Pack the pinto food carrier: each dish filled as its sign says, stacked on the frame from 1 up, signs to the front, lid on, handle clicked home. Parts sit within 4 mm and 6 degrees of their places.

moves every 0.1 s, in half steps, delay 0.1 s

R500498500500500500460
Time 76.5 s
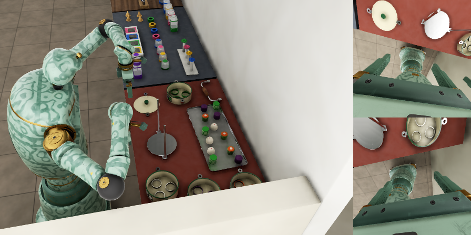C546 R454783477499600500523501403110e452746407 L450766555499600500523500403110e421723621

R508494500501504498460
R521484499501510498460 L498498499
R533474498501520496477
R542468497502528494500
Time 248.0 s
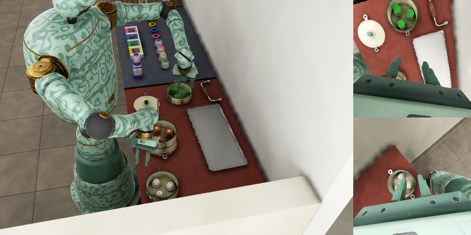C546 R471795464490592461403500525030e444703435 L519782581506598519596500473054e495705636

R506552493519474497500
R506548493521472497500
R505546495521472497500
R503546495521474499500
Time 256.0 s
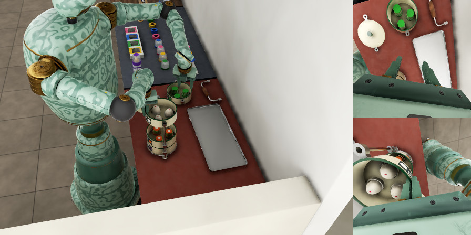C546 R471783530499600501402500480003e459706460 L519782581506598519596500473054e495705636

R500506500
hold
hold
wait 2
R498516499
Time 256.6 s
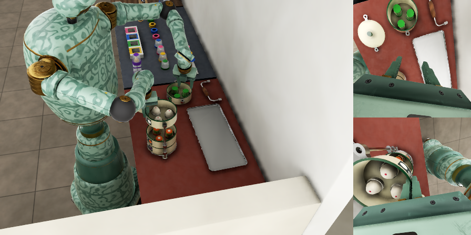C546 R471785530500600501402500480003e459707461 L519782581506598519596500473054e495705636

R498536499
R500554500
R500564500499502498500
R498564499
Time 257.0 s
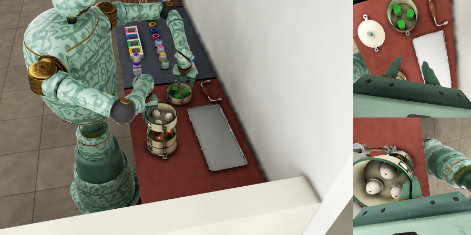C546 R471792530499600501402500480003e459712462 L519782581506598519596500473054e495705636

R498554499
R500538500
R500522500
R500508500
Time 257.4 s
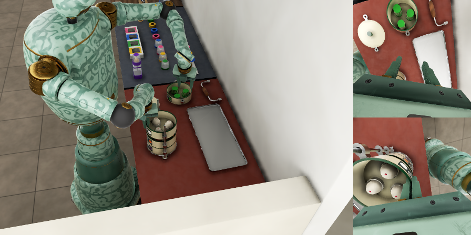C546 R471804530500600500402500481003e458719464 L519782581506598519596500473054e495705636

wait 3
R500498500
hold
hold
R500502500
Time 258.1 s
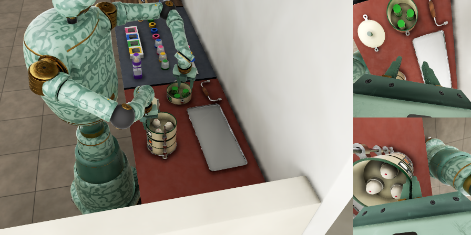C546 R471806530500600500402500481003e457720464 L519782581506598519596500473054e495705636

R500506500
R500506500
R500504500
R500500500501498498500
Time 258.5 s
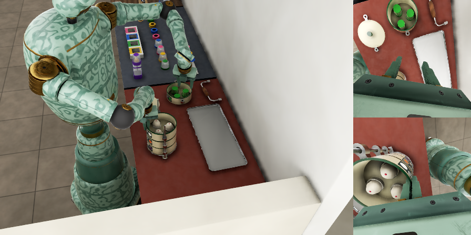C546 R471807530500600500402500481003e457721465 L519782581506598519596500473054e495705636

R500500500500498500521
R500500500500500500500
hold
hold
